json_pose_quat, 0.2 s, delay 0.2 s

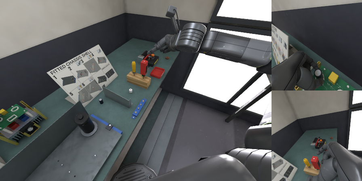R 537 -256 383, 55 54 -64, 70 -71 0, 47, tips 15 4 125, 15 89 125, 6 44 74, -10 40 66, -21 39 60. L 499 583 164, 39 14 -91, 33 -94 0, 13, tips 15 -26 124, 16 -63 126, 6 -45 63, -10 -43 56, -22 -42 51. Base. Head -16 47. Camera 58 -30 632, 66 -18 -73, -27 -96 -1
{"right": {"position": [0.537, -0.256, 0.383], "rotation": [0.162, -0.836, -0.345, -0.394], "gripper": 0.047, "thumb": [0.015, 0.004, 0.125], "index": [0.015, 0.089, 0.125], "middle": [0.006, 0.044, 0.074], "ring": [-0.010, 0.040, 0.066], "little": [-0.021, 0.039, 0.060]}, "left": {"position": [0.499, 0.583, 0.164], "rotation": [0.037, -0.964, -0.163, -0.208], "gripper": 0.013, "thumb": [0.015, -0.026, 0.124], "index": [0.016, -0.063, 0.126], "middle": [0.006, -0.045, 0.063], "ring": [-0.010, -0.043, 0.056], "little": [-0.022, -0.042, 0.051]}, "base": [0.000, 0.000, 0.000], "head": [-0.277, 0.823]}

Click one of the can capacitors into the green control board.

{"right": {"position": [0.538, -0.256, 0.383], "ring": [-0.010, 0.040, 0.065]}, "left": {"position": [0.500, 0.583, 0.162], "rotation": [0.037, -0.964, -0.163, -0.207], "gripper": 0.022, "thumb": [0.016, -0.020, 0.124], "index": [0.015, -0.070, 0.126], "middle": [0.006, -0.045, 0.065], "ring": [-0.010, -0.042, 0.057], "little": [-0.021, -0.040, 0.053]}, "head": [-0.276, 0.822]}
